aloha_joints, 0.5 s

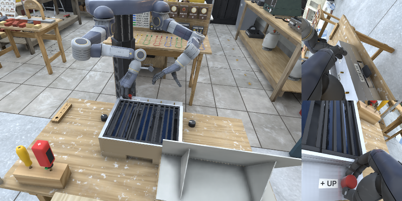R joints 41 85 -102 106 55 -106 133, 456 -240 121, 0 0 -100, 38 -93 0, 21, tips 15 29 124, 24 64 125, 6 65 125, -10 43 56, -22 42 51. L joints 20 76 -78 67 109 -76 -95, 515 -22 159, 26 -22 -94, 65 76 0, 96, tips 15 31 112, 21 -124 112, 4 -125 114, -12 -125 109, -29 -120 89. Torso joints 580. Base. Camera 1248 -619 761, -66 44 -61, 53 85 4
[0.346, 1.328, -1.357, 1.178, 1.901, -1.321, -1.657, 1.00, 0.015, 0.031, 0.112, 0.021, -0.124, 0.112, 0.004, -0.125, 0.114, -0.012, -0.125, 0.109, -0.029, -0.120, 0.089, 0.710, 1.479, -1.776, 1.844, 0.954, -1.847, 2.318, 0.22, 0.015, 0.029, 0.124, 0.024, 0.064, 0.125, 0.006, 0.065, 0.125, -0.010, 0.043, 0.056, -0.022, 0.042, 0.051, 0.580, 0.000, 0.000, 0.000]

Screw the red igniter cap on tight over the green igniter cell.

[0.348, 1.335, -1.353, 1.184, 1.905, -1.325, -1.651, 1.00, 0.014, 0.031, 0.112, 0.021, -0.124, 0.112, 0.004, -0.125, 0.114, -0.012, -0.125, 0.110, -0.029, -0.120, 0.089, 0.619, 1.545, -1.796, 1.719, 1.166, -1.897, 2.561, 0.07, 0.019, 0.048, 0.118, 0.023, 0.055, 0.122, 0.006, 0.057, 0.121, -0.010, 0.043, 0.055, -0.022, 0.042, 0.051, 0.577, 0.000, 0.000, 0.000]
